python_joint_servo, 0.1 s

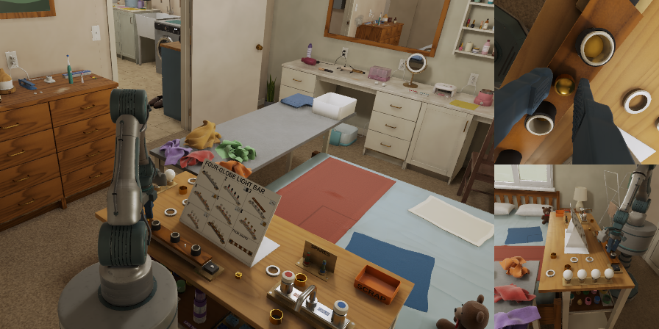R joints -45 33 120 -8 21 123, 380 336 869, 10 3 -99, 94 33 11, 31. Torso joints 187. Base. Camera -488 -788 1863, 72 52 -46, 62 -78 7
arm.servo_j([-0.790, 0.578, 2.099, -0.136, 0.369, 2.148])
arm.gripper.move(0.031)
torso.move(0.187)
base.move(0.000, 0.000, 0.000)

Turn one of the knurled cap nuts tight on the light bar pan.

arm.servo_j([-0.776, 0.541, 2.100, 0.012, 0.393, 1.499])
